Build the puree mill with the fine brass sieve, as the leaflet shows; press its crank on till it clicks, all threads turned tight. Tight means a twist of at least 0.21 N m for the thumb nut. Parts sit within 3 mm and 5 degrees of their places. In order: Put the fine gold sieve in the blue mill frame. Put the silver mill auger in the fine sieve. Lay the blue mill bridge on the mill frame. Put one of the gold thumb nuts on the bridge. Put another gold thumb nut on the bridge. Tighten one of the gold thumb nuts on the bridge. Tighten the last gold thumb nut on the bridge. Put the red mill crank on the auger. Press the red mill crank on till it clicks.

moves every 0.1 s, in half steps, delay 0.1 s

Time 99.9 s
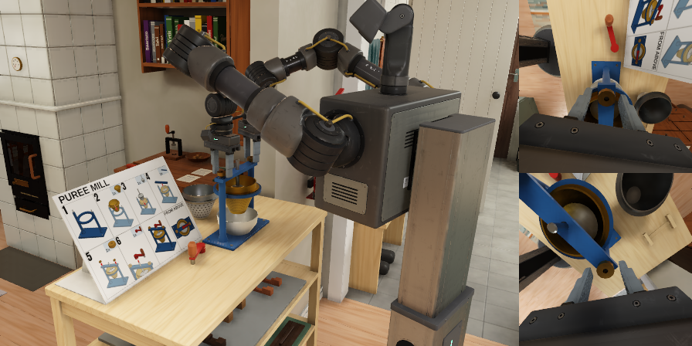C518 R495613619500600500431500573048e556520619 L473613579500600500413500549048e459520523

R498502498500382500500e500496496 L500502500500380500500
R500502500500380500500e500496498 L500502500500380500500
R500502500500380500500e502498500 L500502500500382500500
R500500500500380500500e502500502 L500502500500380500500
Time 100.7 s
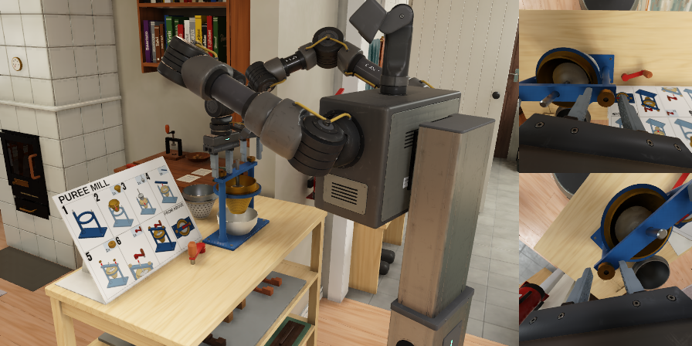C518 R495613619500600500427500432048e556520618 L473613579500600500450500413048e456524522

R500502500500380500500e502496498 L502502500498380500500e504494500
R500502500500378500500e502496498 L500502500500378500500
R500502500500380500500e502494498 L500502500500378500500e500498498
R500502500500380500500e502494498 L500502500500378500500e502494498
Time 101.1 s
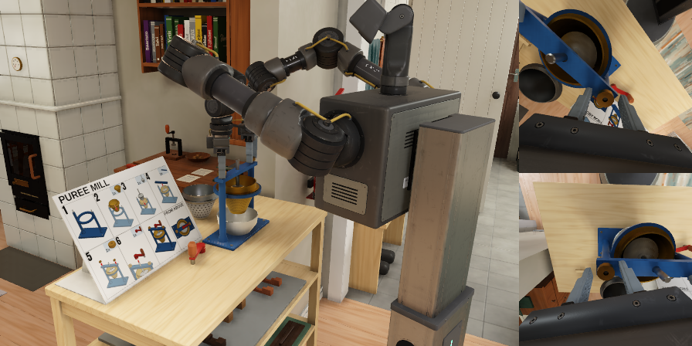C518 R495613619500600500495500400048e556520618 L473613578500600500526500403048e456525522

R500502500500380500500e502496500 L500502500500380500500
R500502500500380500500e502498502 L502500500500380500500e502500500
R500502500500380500500e502496498 L502502500500382500500e502494500
R500502500500378500500e502496498 L500502500500378500500
